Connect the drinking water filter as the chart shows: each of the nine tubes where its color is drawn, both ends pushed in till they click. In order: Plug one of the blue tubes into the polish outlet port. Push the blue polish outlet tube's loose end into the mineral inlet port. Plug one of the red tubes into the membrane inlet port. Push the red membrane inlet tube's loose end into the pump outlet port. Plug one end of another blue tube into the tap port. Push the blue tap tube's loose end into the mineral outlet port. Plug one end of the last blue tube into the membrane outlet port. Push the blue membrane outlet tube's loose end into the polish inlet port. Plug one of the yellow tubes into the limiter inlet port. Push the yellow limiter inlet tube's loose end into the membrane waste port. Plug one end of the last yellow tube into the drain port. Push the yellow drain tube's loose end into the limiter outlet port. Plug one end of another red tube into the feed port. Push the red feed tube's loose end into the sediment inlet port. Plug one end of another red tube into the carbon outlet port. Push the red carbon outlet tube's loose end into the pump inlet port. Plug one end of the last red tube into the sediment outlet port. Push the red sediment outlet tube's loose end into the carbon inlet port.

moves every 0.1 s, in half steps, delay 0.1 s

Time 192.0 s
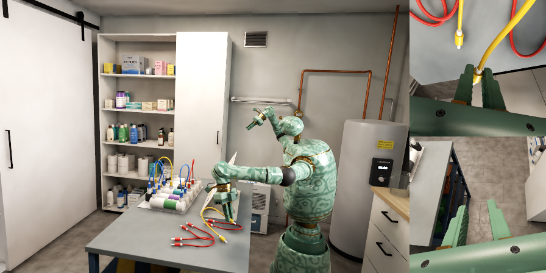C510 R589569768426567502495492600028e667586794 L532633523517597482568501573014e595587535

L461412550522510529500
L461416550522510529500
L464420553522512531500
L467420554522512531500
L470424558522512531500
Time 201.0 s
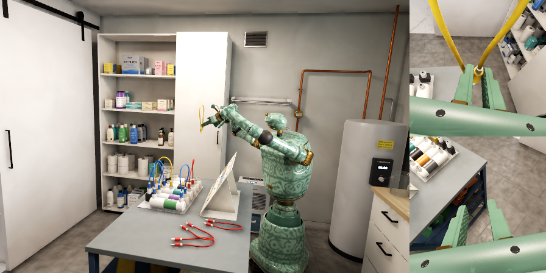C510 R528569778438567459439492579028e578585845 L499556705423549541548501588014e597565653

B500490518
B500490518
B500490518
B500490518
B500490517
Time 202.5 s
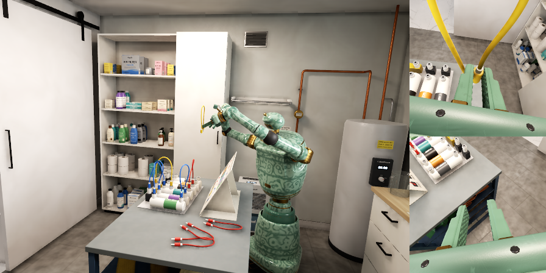C510 R517569766446567450427492568028e554585840 L500556690417549528532501595014e606565655

hold
hold
B500500501
hold
B500499501
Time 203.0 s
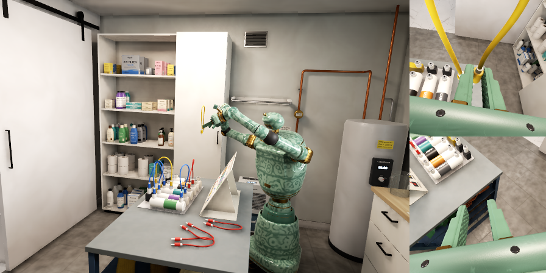C510 R516569765446567449426492567028e553585840 L500556689417549527531501595014e606565655

B500498502
B500498503
B500498503
B500498504
B500498505
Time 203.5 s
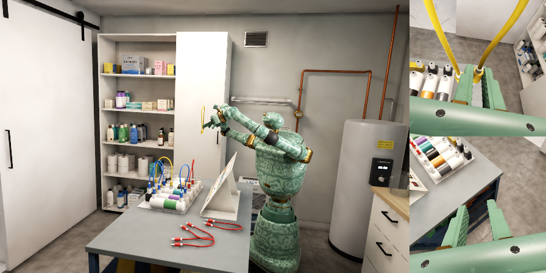C510 R515569765447567449426492567028e552585840 L500556688417549526531501595014e606565655

B500497505
B500497505
B500497506
B500496507
B500496507
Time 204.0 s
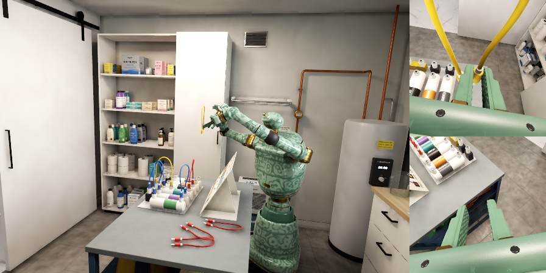C510 R514569763448567448424492565028e549585839 L501556686416549525529501596014e607565655

B500496507
B500496507
B500495508
B500495508
B500495509
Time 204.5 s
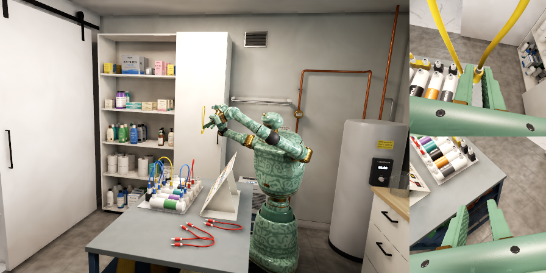C510 R513569761449567446423492563028e546585838 L501556684416549523526501596014e608565655

B500495509
B500495509
B500495509
B500495509
B500495509
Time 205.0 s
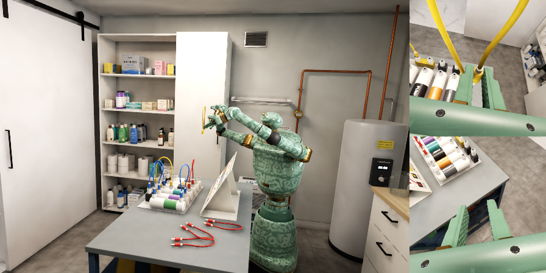C510 R511569759451567445421492560028e540585836 L502556681415549520523501597014e610565656

B500495509
B500495510
B500495509
B500495509
B500495509
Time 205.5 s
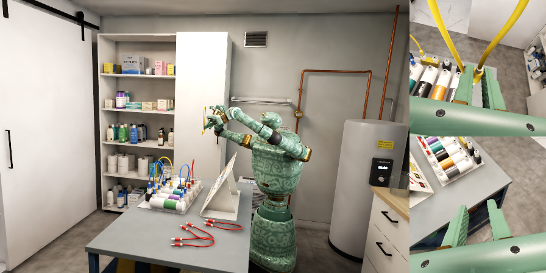C510 R509569756453567443419492558028e537585834 L503556678414549517520501598014e612565657

B500495509
B500495508
B500495508
B500496508
B500496507
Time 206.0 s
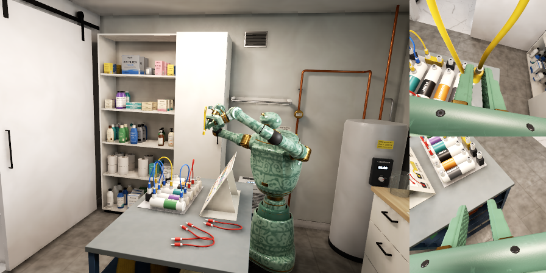C510 R507569753455567441417492555028e532585832 L503556675414549514516501599014e613565657

B500496507
B500496507
B500496506
B500497505
B500497505
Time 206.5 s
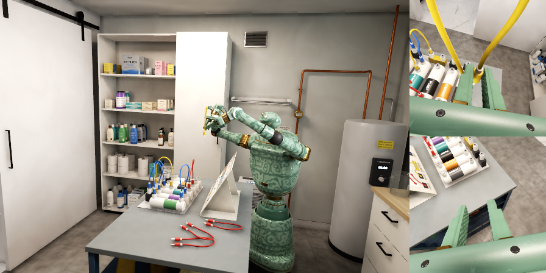C510 R506569751456567440416492553028e529585831 L504556673413549512514501599014e614565658

B500498505
B500498504
B500498503
B500498503
B500499502
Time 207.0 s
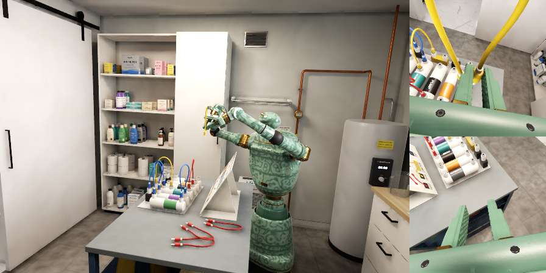C510 R505569750457567440415492552028e527585830 L505556672413549511513501599014e615565658

B500499502
hold
B500499501
B500496507
B500489519
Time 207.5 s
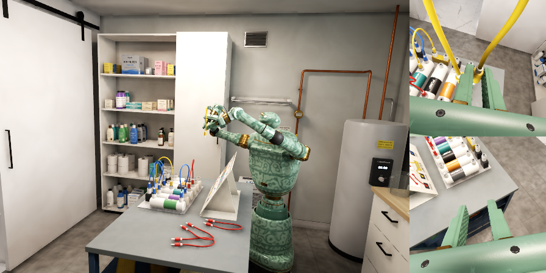C510 R505569749457567440415492551028e526585830 L505556671413549510512501599014e615565658

B501481533
B501474547
B502467558
B502463566
B503459573
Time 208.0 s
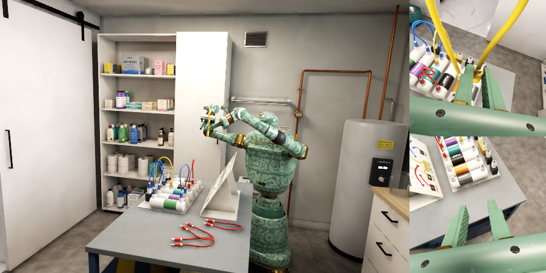C510 R500569737466567434408492539028e510585820 L510556660413549498499501600014e621565662

B503458575
B503457575
B502458573
B502461569
B502467559
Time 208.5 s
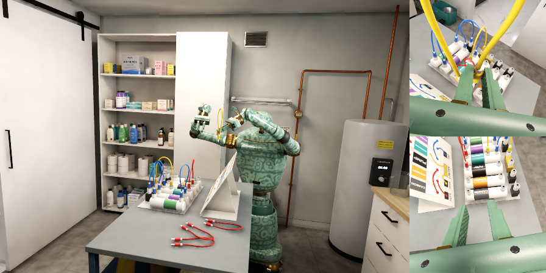C510 R493569709487567427401492511028e477585788 L525556637417549473469501595014e632565673

B502473548
B501480536
B500488521
hold
hold
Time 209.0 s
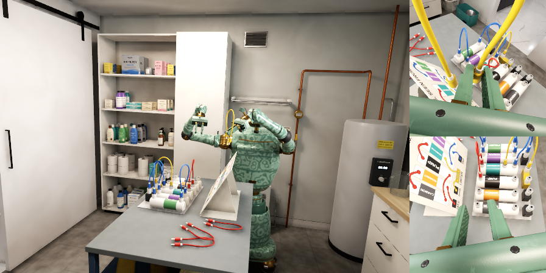C510 R493569695497567426400492497028e468585774 L535556629421549462457501590014e635565678

hold
hold
hold
hold
hold
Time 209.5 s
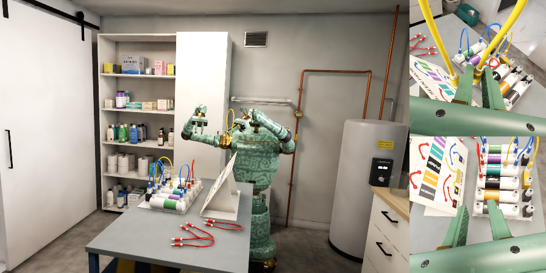C510 R493569695497567426400492497028e468585774 L535556629421549462457501590014e635565678

B500499500
B500496500
B499491500
B498485501
B498478501
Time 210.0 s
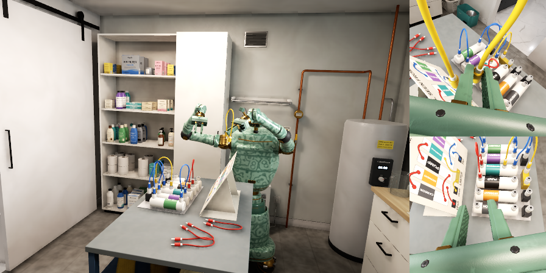C510 R492569695497567426400492497028e466585775 L534556629421549462457501590014e633565678

B498472501
B497468501
B496463501
B496459501
B496454501
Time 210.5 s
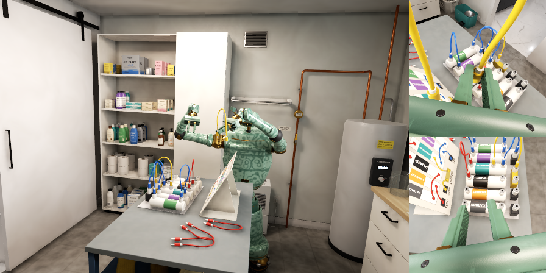C510 R478569700497567426400492497028e452585779 L520556634422549462456501590014e619565683

B496452501
B495450501
B495448501
B495446502
B495446502
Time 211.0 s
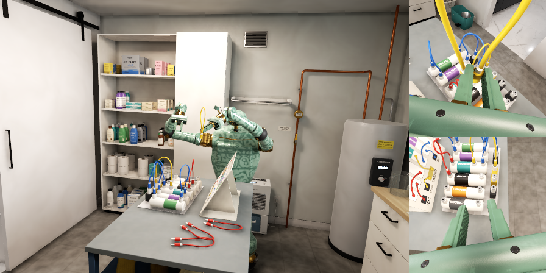C510 R453569707497567426400492496028e427585786 L496556641422549461456501590014e595565691

B495447501
B495448501
B495450502
B496453501
B496455501
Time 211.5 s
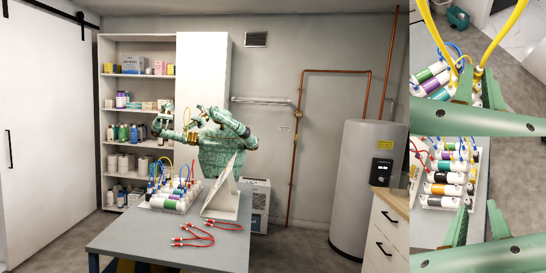C510 R425569716498567426400492496028e396585795 L467556650422549461455501589014e564565701

B496459501
B497465501
B497469501
B497474501
B498479500
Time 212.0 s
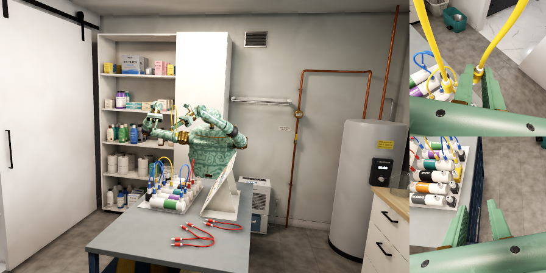C510 R406569721498567426400492495028e379585800 L449556655422549460455501589014e547565706

B499486500
B500492500
hold
hold
hold
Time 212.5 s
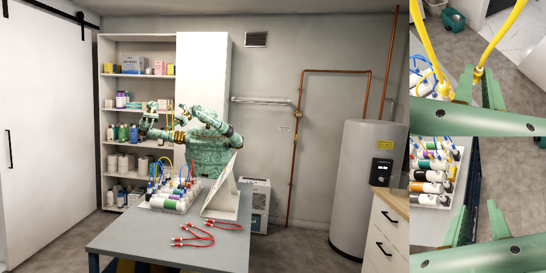C510 R401569722498567426400492495028e375585801 L444556657422549460455501589014e543565707

hold
hold
hold
hold
hold
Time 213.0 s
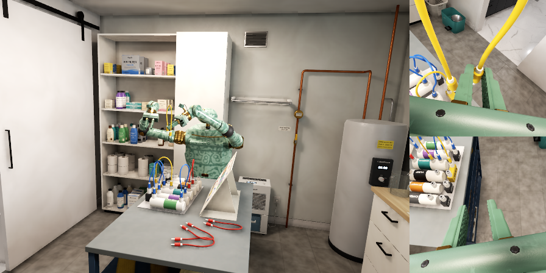C510 R401569722498567426400492495028e375585801 L444556657422549460455501589014e543565707

hold
hold
hold
hold
hold
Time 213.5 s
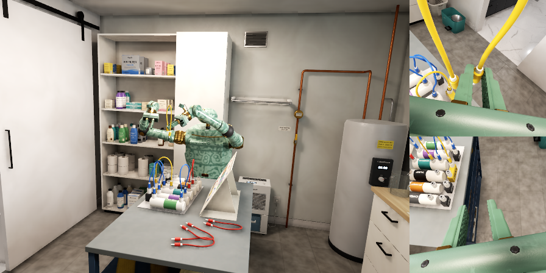C510 R401569722498567426400492495028e375585801 L444556657422549460455501589014e543565707

hold
hold
hold
L499518503
L495540504
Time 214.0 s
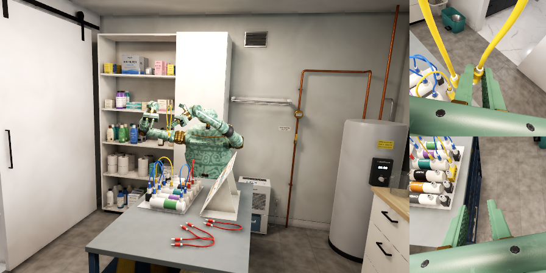C510 R401569722498567426400492495028e375585801 L444556657422549460455501589014e543565707

L493566504
L490586507
L488598510503500501500
L487602512504500501500
L489602512506500500500
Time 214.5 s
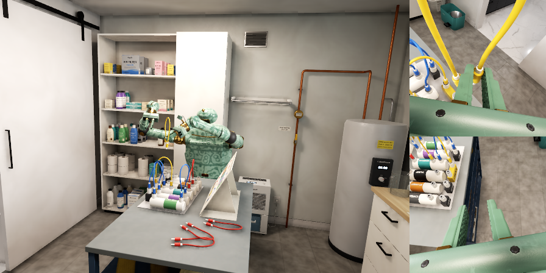C510 R401569722498567426400492495028e375585801 L441579658422549461455499589014e549578701

L489602512
L490602509504498499500
L492602509
L494600506
L497594503498502501500
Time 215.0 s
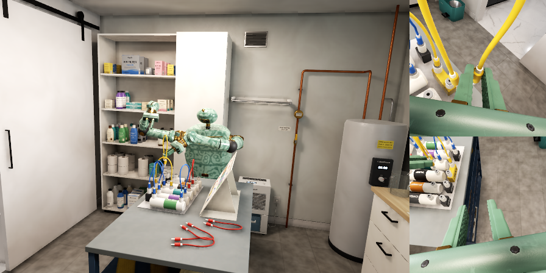C510 R401569722498567426400492495028e375585801 L439604660423550461454497589014e550590698

L501582497494502502500
L504562492494502500500
L504544492496502499500
L505530494
L504512499
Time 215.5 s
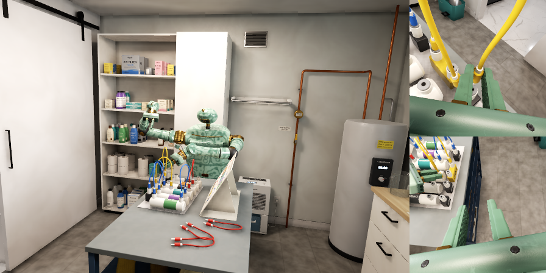C510 R401569722498567426400492495028e375585801 L439622659422549461455500589014e551602698

L503502501
L501498502
hold
hold
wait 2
L498498501
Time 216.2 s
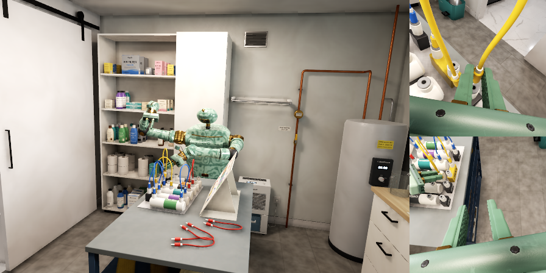C510 R401569722498567426400492495028e375585801 L439623659422549461455500589014e552603698

hold
hold
hold
L503506503498500501500
L504514507497500503500
L504518507497500503500
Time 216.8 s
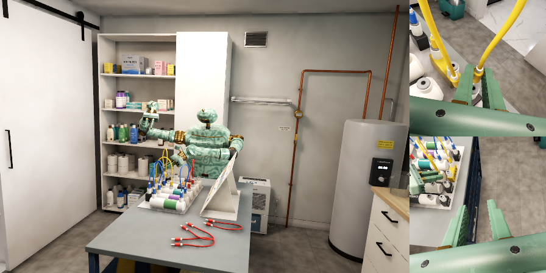C510 R401569722498567426400492495028e375585801 L439624659422548460455501589014e552605698

L501516504
L499514503
L496512501
L496510499
L498510501
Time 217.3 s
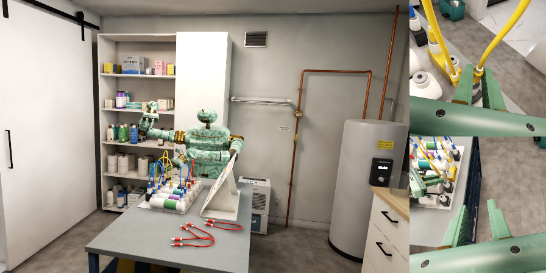C510 R401569722498567426400492495028e375585801 L439628659422547460455501589014e552608698

hold
L500506500
hold
hold
L500512500
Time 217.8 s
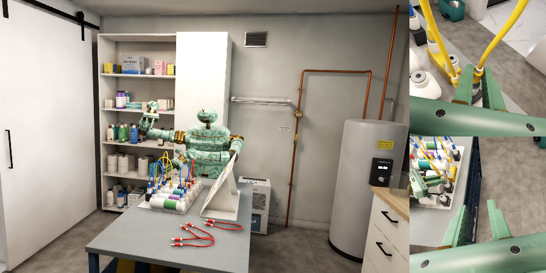C510 R401569722498567426400492495028e375585801 L439629659421547460455502589014e552608698

L500522500
L501526502
L501528502
hold
hold
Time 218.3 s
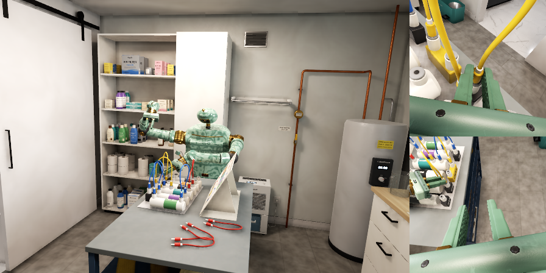C510 R401569722498567426400492495028e375585801 L439631659421545459455502589014e553611699

L500510500
L500502500
hold
L501500502
hold
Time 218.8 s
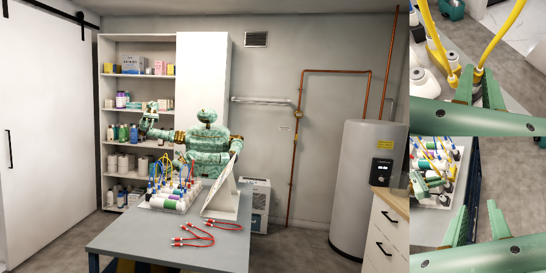C510 R401569722498567426400492495028e375586801 L439631659421547460455501589014e552610698

hold
hold
hold
hold
hold
hold
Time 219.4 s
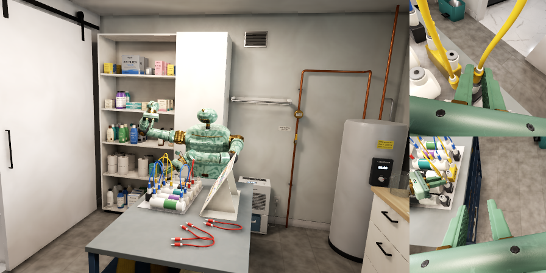C510 R401569722498567426400492495028e375585801 L439631659421547460455501589014e552610698

hold
L503500501500500500512
hold
hold
hold
hold
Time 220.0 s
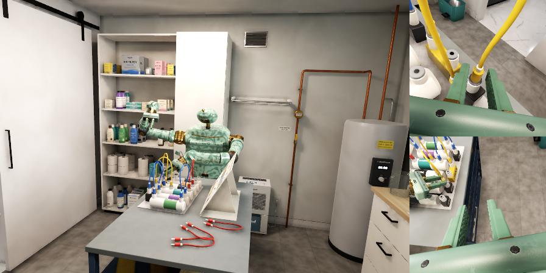C510 R401569722498567426400492495028e375585801 L439632659421547460455501589026e553610698

L510494505502500499500
L524488509504500501500
L536492501511502501500
L542500487518502503500
L538508475521504502500
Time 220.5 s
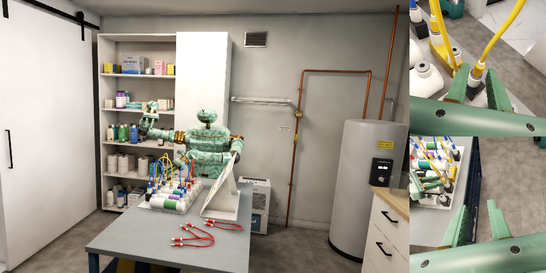C510 R401569722498567426400492495028e375585801 L443630660421548462455498589026e557610697

L527514473519506500500
L514512477515504500500
L503510484512504498500
L500506492
hold
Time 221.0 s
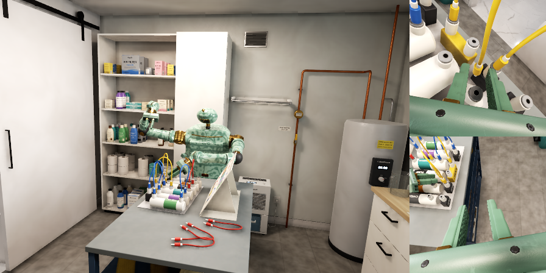C510 R401569722498567426400492495028e375585801 L449633654420553473459484590026e560610697

hold
hold
L494508500502498499500
L489516499504496499500
L487516498
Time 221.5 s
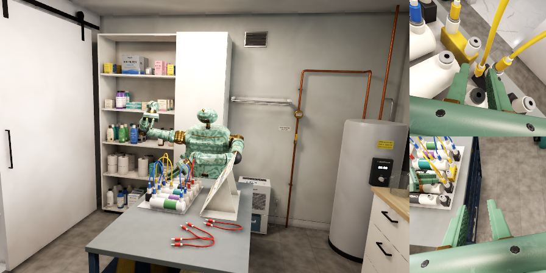C510 R401569722498567426400492495028e375585801 L448635654420554473458482589026e559610697

L489510497
L489506497
L491506497
L489506499
L493504498500500500500
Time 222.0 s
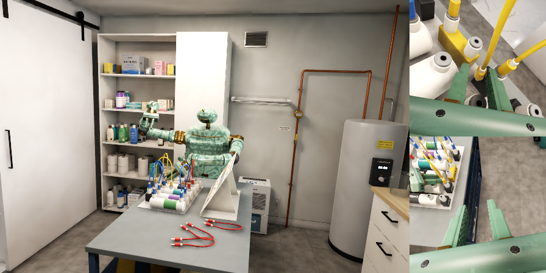C510 R401569722498567426400492495028e375585801 L445638653421554473457482589026e554611698

L496502499
hold
L500498500
L500498500500500500475
hold
